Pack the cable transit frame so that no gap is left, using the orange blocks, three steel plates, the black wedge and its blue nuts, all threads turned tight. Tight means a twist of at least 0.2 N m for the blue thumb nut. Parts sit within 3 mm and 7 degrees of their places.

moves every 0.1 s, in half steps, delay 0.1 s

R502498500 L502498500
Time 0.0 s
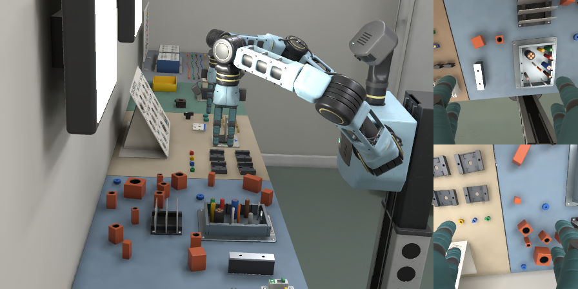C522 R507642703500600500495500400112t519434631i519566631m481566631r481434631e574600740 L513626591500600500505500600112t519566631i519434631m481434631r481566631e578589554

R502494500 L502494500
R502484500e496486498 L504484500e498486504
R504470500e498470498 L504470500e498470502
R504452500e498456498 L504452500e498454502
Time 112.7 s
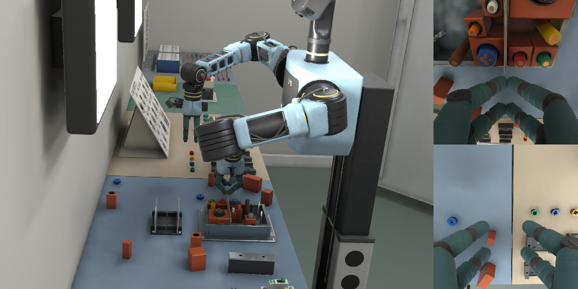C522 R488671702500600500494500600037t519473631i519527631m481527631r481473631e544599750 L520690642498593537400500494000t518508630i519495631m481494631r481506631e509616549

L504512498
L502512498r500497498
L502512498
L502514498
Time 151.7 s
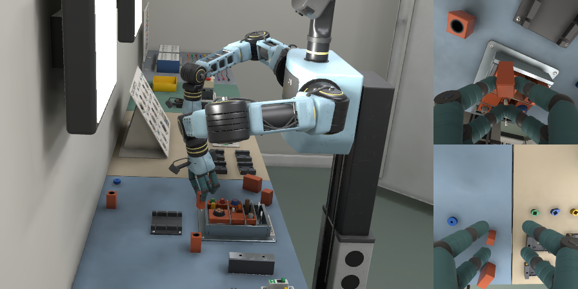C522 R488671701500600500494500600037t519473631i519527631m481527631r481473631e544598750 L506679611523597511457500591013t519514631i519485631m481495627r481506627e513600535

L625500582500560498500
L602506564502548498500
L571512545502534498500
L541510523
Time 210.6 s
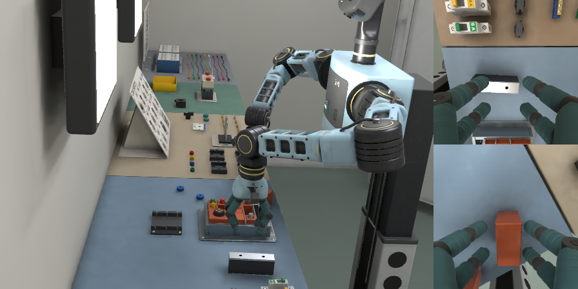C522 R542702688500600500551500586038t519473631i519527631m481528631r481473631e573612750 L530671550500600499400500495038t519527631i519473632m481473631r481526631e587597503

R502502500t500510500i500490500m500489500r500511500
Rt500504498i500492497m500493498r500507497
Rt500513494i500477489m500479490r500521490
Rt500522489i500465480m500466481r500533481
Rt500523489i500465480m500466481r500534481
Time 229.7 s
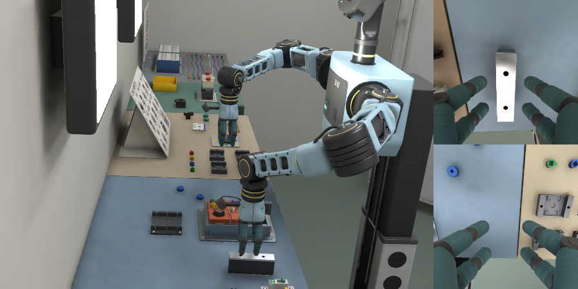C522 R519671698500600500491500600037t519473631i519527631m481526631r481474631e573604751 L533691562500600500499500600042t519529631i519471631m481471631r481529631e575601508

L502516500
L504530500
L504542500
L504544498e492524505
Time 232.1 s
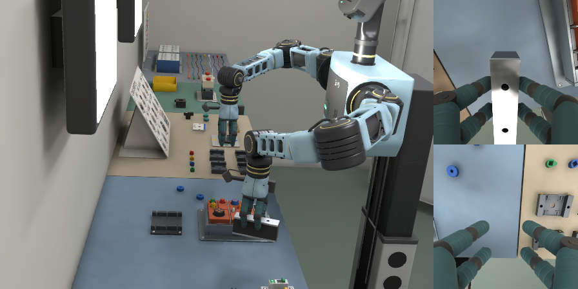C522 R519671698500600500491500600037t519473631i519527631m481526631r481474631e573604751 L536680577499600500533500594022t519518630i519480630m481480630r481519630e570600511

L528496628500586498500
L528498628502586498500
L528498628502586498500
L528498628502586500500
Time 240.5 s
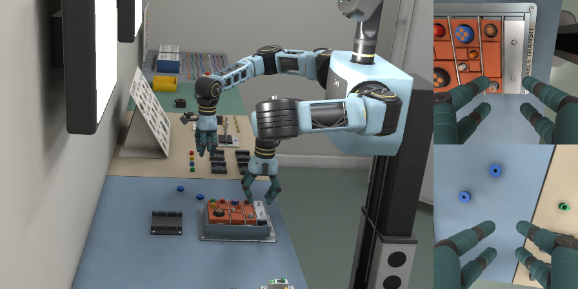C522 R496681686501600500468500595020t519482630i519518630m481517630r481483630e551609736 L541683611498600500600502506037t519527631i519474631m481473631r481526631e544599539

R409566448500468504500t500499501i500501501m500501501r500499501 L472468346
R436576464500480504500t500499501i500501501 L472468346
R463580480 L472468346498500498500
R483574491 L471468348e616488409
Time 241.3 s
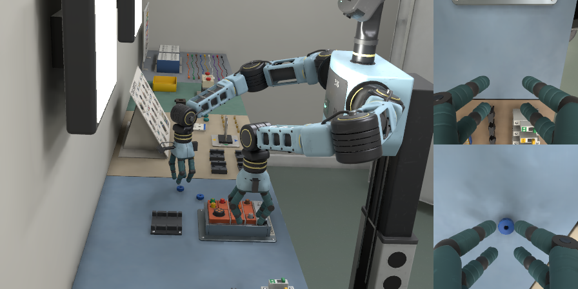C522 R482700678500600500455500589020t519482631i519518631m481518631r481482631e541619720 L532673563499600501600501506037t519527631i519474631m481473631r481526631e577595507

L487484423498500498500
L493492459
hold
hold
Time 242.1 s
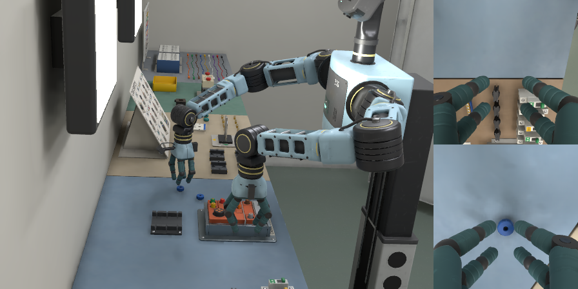C522 R482701678500600500455500589020t519482631i519518631m481518631r481482631e541619720 L529670550500600500600500506037t519527631i519474631m481473631r481526631e587596503

R502546498
R502544500t500506500i500495500m500495500r500505500
R502530500
Rt500506500i500495500m500495500r500505500
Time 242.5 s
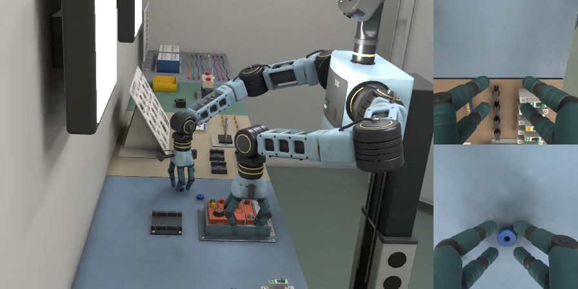C522 R482708678500600500454500589016t519484631i519516631m481516631r481484631e541622717 L529670550500600500600500506037t519527631i519474631m481473631r481526631e587596503

Rt500506500i500495500m500495500r500505500
Rt500506500i500495500m500495500r500505500
Rt500506500i500495500m500495500r500505500
Rt500505500i500495500m500495500r500505500
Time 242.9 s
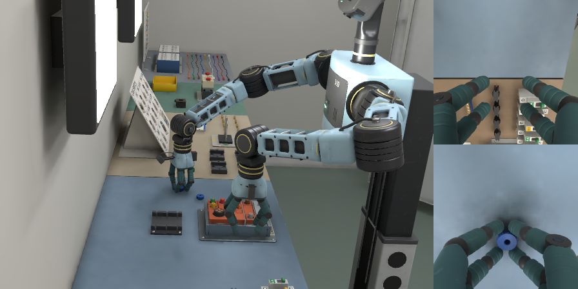C522 R482709678500600500454500589003t519491631i519510631m481510631r481490631e541623717 L529670550500600500600500506037t519527631i519474631m481473631r481526631e587596503

Ri500495500m500495500r500505500
R502496500t500503499i500496499m500496499r500504499
R502474500t500508496i500489495m500490495r500510495
R504448500t500513494i500482491m500483491r500517491
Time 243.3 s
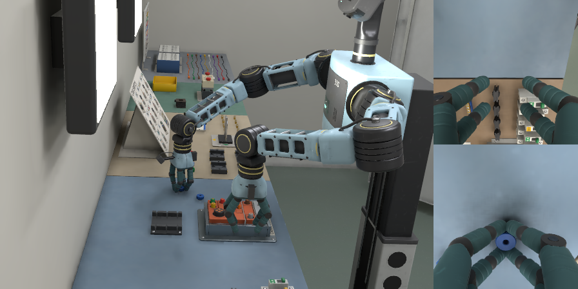C522 R482708678500600500454500589000t519495631i519507631m481507631r481494631e541622717 L529670550500600500600500506037t519527631i519474631m481473631r481526631e587596503

R508420497t500514493i500480489m500480489r500520489
R515406491500496500500m500481490r500519490
R527410480500482498500m500484491r500516491e500456524
R540424464500464498500t499511494
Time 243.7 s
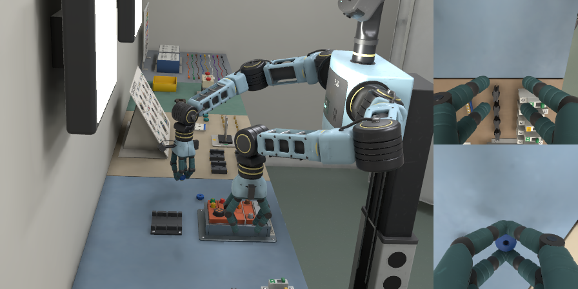C522 R483696677499600500453500588000t519498630i519505630m481503630r481497630e542618721 L529670550500600500600500506037t519527631i519474631m481473631r481526631e587596503

R555446449500444498500
R568464438500428498500
R579480429500418498500
R585490421500414498500
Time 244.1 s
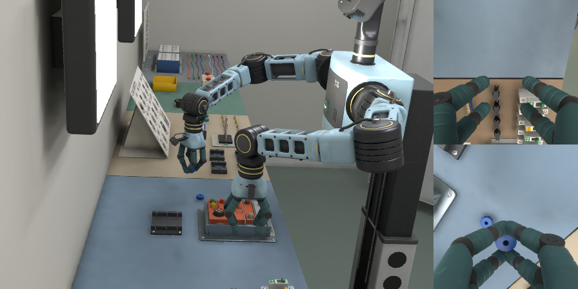C522 R492687668500600500427499569000t519498630i519505630m481503630r481497630e542613724 L529670550500600500600500506037t519527631i519474631m481473631r481526631e587597503

R587494417500414498500
R589496417500414498500
R589496419498414498500
R589498419498414498500
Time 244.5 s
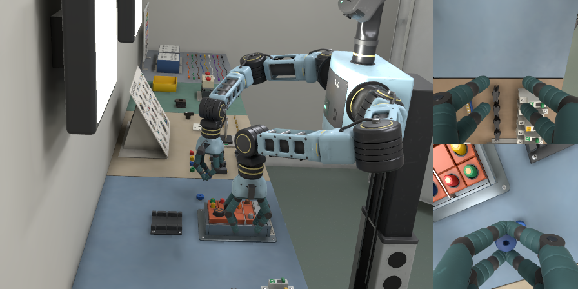C522 R506686655500600501403499525000t519498630i519505630m481503630r481497630e540612721 L529670550500600500600500506037t519527631i519474631m481473631r481526631e587597503

R589496417498414498500
R589496417500414500500
R589496417500414500500
R589496419498414500500
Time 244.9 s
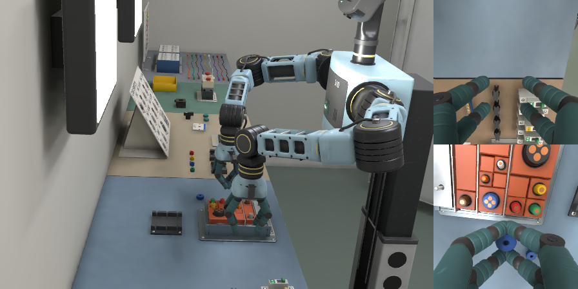C522 R521686641500600501403500475000t519498630i519505630m481503630r481497630e537613715 L529670550500600500600500506037t519527631i519474631m481473631r481526631e587597503

R589496419498414498500
R589498421500414498500
R587498421500414498500
R581500425500420500500
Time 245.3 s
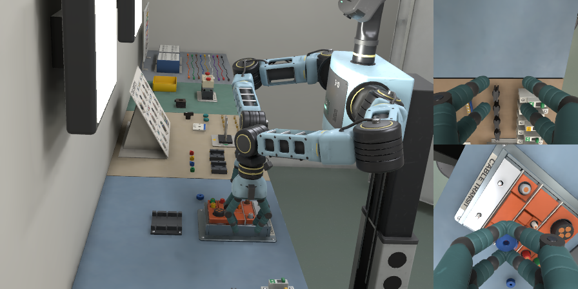C522 R536685627500600501428500431000t519498630i519505630m481503630r481497630e533614703 L529670550500600500600500506037t519527631i519474631m481473631r481526631e587597503

R564512444498440500500
R540522466498462500500
R521522485 L502498502
hold
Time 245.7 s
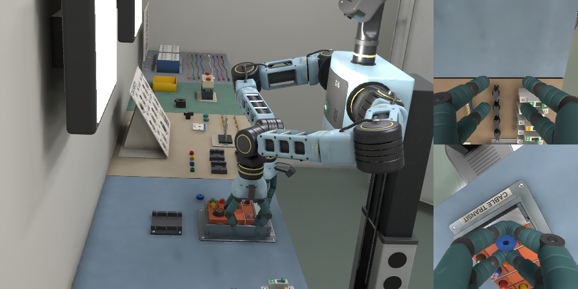C522 R545688617500600500455500411000t519498630i519505630m481503630r481497630e532615691 L529670550500600500600500506037t519527631i519474631m481473631r481526631e587597504

hold
hold
hold
R502500502
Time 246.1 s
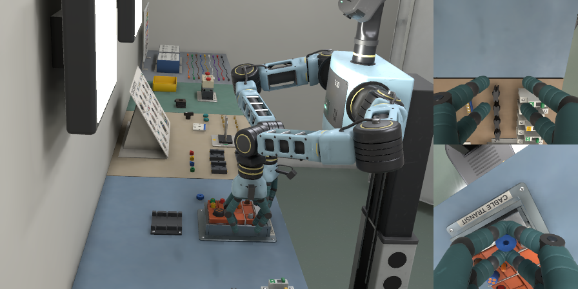C522 R546689617500600500456500410000t519498630i519505630m481503630r481497630e532616690 L529670550500600500600500506037t519527631i519474631m481473631r481526631e587597503

R502504504
R502506504
R502508504
R502510504
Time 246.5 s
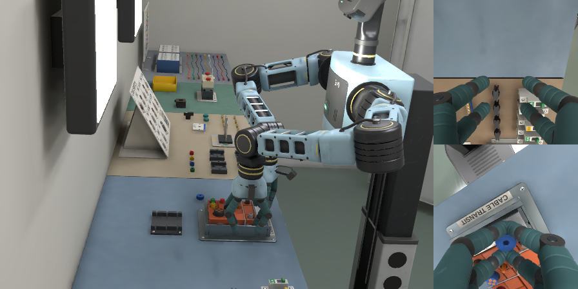C522 R546689617500600500456500410000t519498630i519505630m481503630r481497630e532616690 L529670550500600500600500506037t519527631i519474631m481473631r481526631e587597503

R502510502
R502512502
R502512502
R502512502
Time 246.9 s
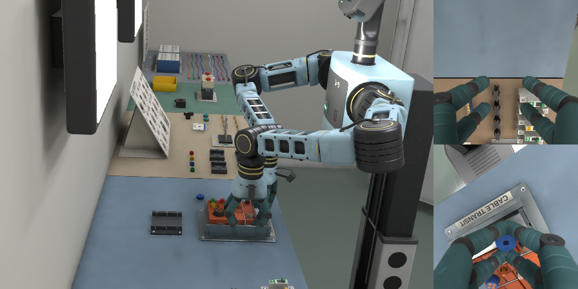C522 R546691617500600500456500410000t519498630i519505630m481503630r481497630e532617690 L529670550500600500600500506037t519527631i519474631m481473631r481526631e587597503

R502510502
R502510502
R502510502
R502510502t500509496i500485492m500487493r500513493
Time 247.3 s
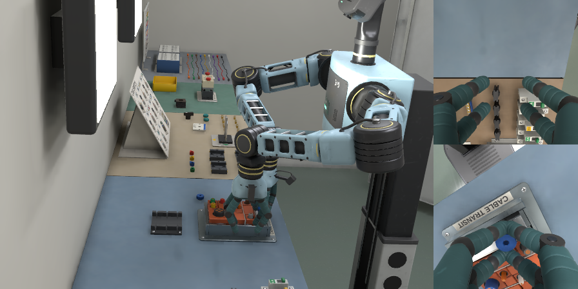C522 R546693617500600500456500410000t519498630i519505630m481503630r481497630e532618690 L529670550500600500600500506037t519527631i519474631m481473631r481526631e587597503

hold
Rt500510495i500483491m500485492r500516492
Rt500511494i500482490m500484491r500516491
R502498502
R502498502
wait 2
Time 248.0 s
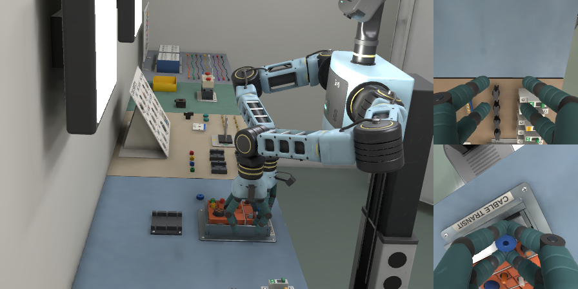C522 R546694617500600500456500410000t519498630i519505631m481503630r481496630e532618690 L529670550500600500600500506037t519527631i519474631m481473631r481526631e587597503

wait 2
R502500502500530500500
R502500502500564500500
R502500502500598500500
R502500502500618500500t499511494
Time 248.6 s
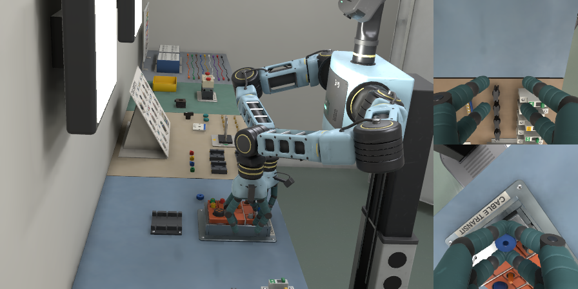C522 R546694617500600500438500422000t519497630i519506631m481503630r481496630e533619690 L529670550500600500600500506037t519527631i519474631m481473631r481526631e587597503

R502500502500630500500
R502500502500634500500
R502500502500636500500
R502500502500636502500
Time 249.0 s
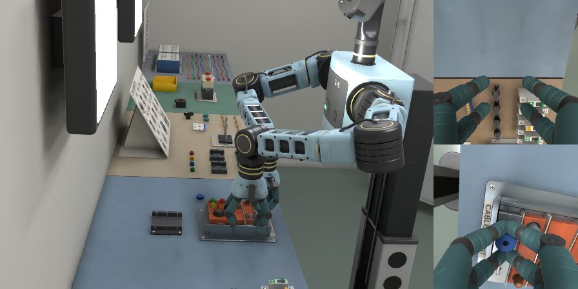C522 R546694617500600500401500484000t519497630i519506631m481504630r481497630e534624691 L529670550500600500600500506037t519527631i519474631m481473631r481526631e587597503

R502500502500636502500
R502500502500636502500e520540507
R502500502500636502500
R502500502500636500500
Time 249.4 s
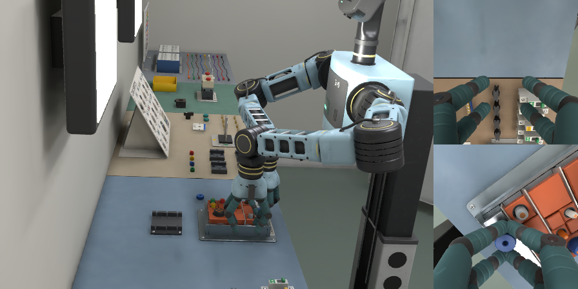C522 R546694617500600500426500567000t519496630i519507631m481504630r481497630e538631693 L529670550500600500600500506037t519527631i519474631m481473631r481526631e587596503

R502500502500636500500
R502500502500636500500
R502500502500634502500
R502498502500634502500
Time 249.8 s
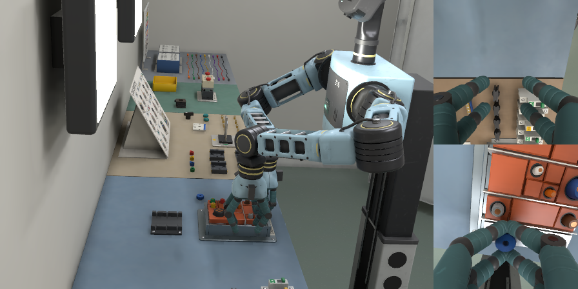C522 R546694617501600500485500599000t519496630i519507631m481504630r481497630e540636694 L529670550500600500600500506037t519527631i519474631m481473631r481526631e587596503

R502498502500636502500
R502500502500636500500e532544496
R502500502500636500500
R502500502500636500500
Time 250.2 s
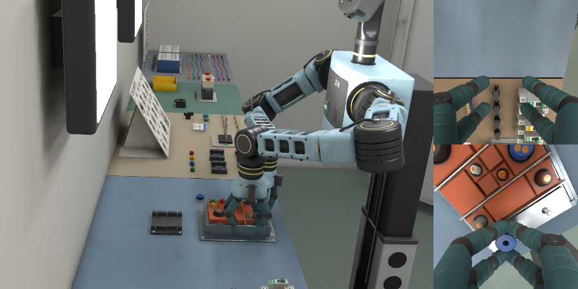C522 R546694617500600500560500580000t519496630i519507631m481504630r481497630e545642694 L529670550500600500600500506037t519527631i519474631m481473631r481526631e587596503

R502500502502636500500e518522495
R502500502502636500500e508508497
R502500502502636500500e504504496
R502500502500636502500e502502498
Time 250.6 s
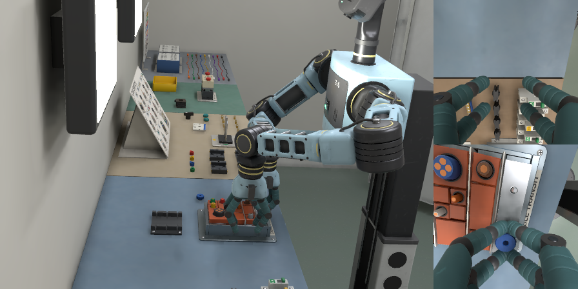C522 R546694617500600500599500514000t519496630i519507631m481504630r481497630e549647693 L529670550500600500600500506037t519527631i519474631m481473631r481526631e587597503

R502500502500636502500e498500500
R502498502500632502500e500502500
R502498502500622500500
R502498502500604500500
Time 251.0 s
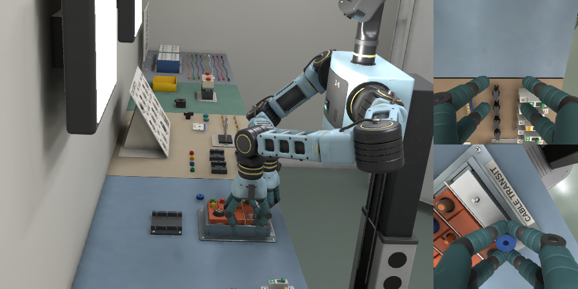C522 R546694617500600500580500440000t519496630i519507631m481505630r481497630e549647693 L529670550500600500600500506037t519527631i519474631m481473631r481526631e587597503

R502500502500570500500
R502500502500536500500
hold
hold
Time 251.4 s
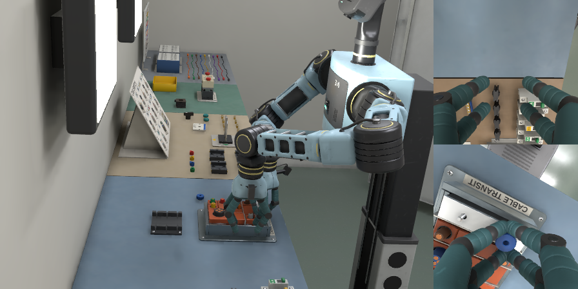C522 R546694617500600500551500414000t519496630i519507631m481505630r481497630e552650693 L529670550500600500600500506037t519527631i519474631m481473631r481526631e587597503

hold
Rt499510495i500483491m500485492r500513493
Rt499509496i500486493m500487494r500510495
hold
R502500504
hold
Ri500485493
Rm500487493r500511495
Rm500486493
Ri500484492r500511494
R502500502500498500500
R504498502500486500500t500505497i500489494m500491495r500507496
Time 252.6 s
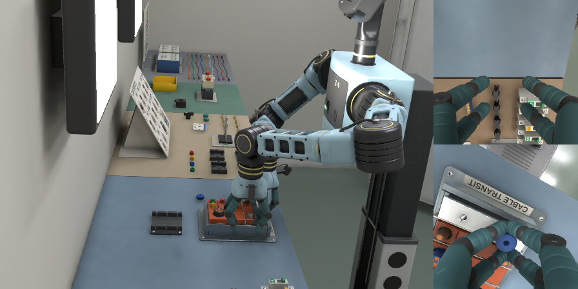C522 R546694617500600500551500414000t519496631i519507631m481505631r481497630e552650693 L529670550500600500600500506037t519527631i519474631m481473631r481526631e587597503

R504498502498470500500t500497499i500498497m500500498r500498499
R504498502498446500500t500492500i500504499m500507500r500491501
R502498502498424500500i500505500m500509501r500490502
R504498502500398500500m500509502r500491502
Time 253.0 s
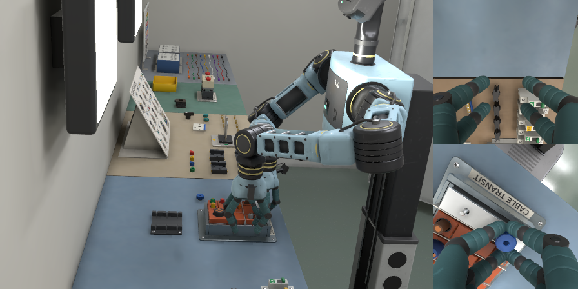C522 R546694617500600500572500430003t519490630i519509630m481509630r481491630e550648693 L529670550500600500600500506037t519527631i519474631m481473631r481526631e587597503

R502498502500380500500m500504501r500495501
R502500502500368500500r500499500
R500500502500364500500
R500500502500362500500
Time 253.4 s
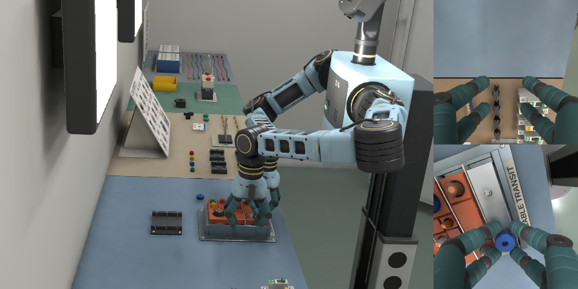C522 R546694617500600500599500486007t519488631i519512631m481513631r481487631e546643694 L529670550500600500600500506037t519527631i519474631m481473631r481526631e587597503

R502498502500362500500
R502498502500364500500
R502498502500364498500
R502498502500362498500
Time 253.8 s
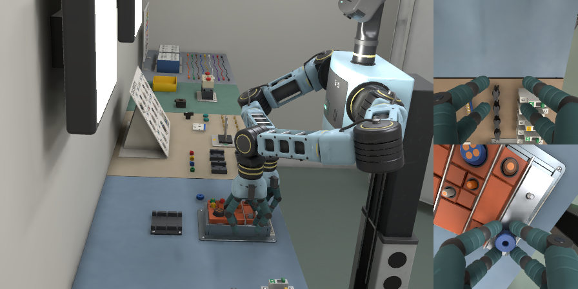C522 R546694617500600500579500561008t519488631i519512631m481513631r481487631e541636693 L529670550500600500600500506037t519527631i519474631m481473631r481526631e587597503

R502498502500362498500
R502498502498362500500
R502500502498362500500
R502500502498362500500
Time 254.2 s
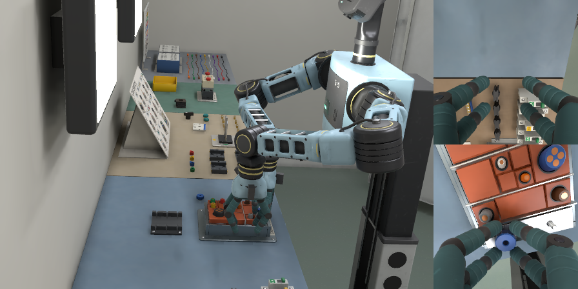C522 R546694617500600500511500599008t519488631i519512631m481513631r481487631e537630692 L529670550500600500600500506037t519527631i519474631m481473631r481526631e587597503

R502500502500364500500
R502498502500364500500
R502498502500362500500
R502498502500362498500
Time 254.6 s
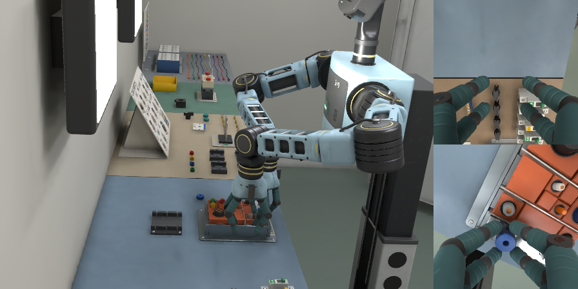C522 R546694617500600500436500577008t519488631i519512631m481513631r481487631e534624691 L529670550500600500600500506037t519527631i519474631m481473631r481526631e587597503

R502498502500362500500
R502500504500362500500
R502500502500362500500
R502498502500362498500
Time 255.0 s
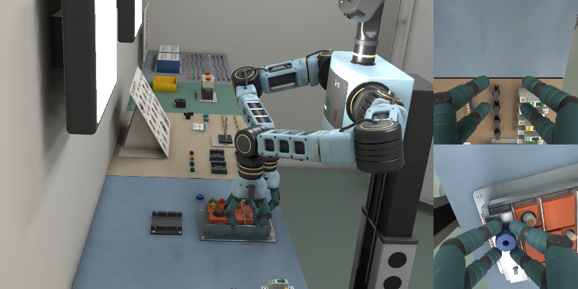C522 R546694617500600500400499508008t519488631i519512631m481513631r481487631e532619689 L529670550500600500600500506037t519527631i519474631m481473631r481526631e587597503

R502498502500364498500t500504500i500495500m500495500r500504500
R500498502500364500500
R502500502500366500500m500495500r500504500
R502498502500376500500t500504500i500495500m500495500r500505500
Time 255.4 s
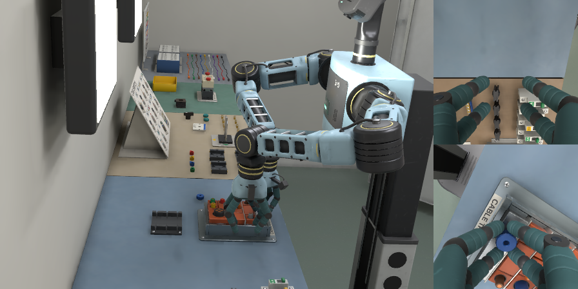C522 R546694617499600500432500427000t519492631i519508631m481509631r481491631e531613687 L529670550500600500600500506037t519527631i519474631m481473631r481526631e587597503

R502500502500398500500t500504500m500495500
R502498502500460500500t499500500i500498499m500499499r500501500
R502500502500526500500t500505498i500490496m500491496r500509496
R502500502500584500500t500510495i500483492m500484492r500516492
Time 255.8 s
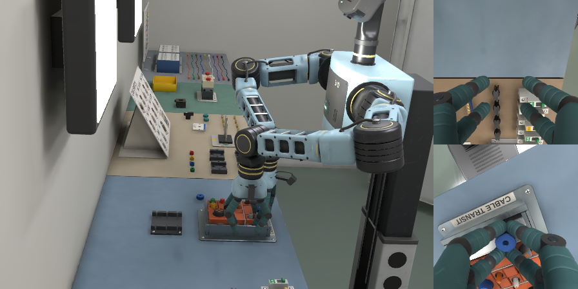C522 R546694617499600500464500407000t519493631i519507632m481507631r481492631e531610686 L529670550500600500600500506037t519527631i519474631m481473631r481526631e587597503

R502500502500616500500t500510496i500485493m500485493r500515493
R502498502500632500500i500485492m500484492r500514493
R502498502500638500500t500511495i500484491m500483491r500516492
R502498502500638500500t500512494i500482490m500481490r500518491
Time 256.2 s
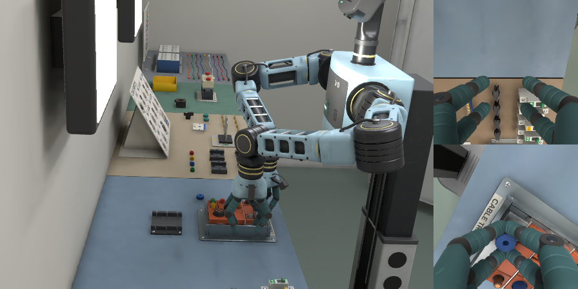C522 R546694617500600501415500448000t519494631i519505631m481505631r481494631e531613688 L529670550500600500600500506037t519527631i519474631m481473631r481526631e587597503

R502498502500638502500i500481489m500480489r500518490
R502498502500638502500
R502498502500638502500
R502498502500638502500
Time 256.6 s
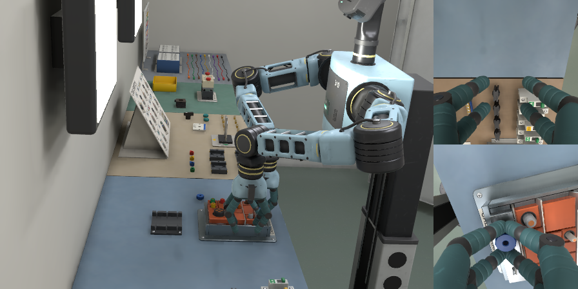C522 R546694617500600501406500535000t519494631i519505631m481505631r481494631e533619690 L529670550500600500600500506037t519527631i519474631m481473631r481526631e587597503

R502498502500638500500
R502498502500640502500e513536513
R502498502500640502500
R502498502500638502500
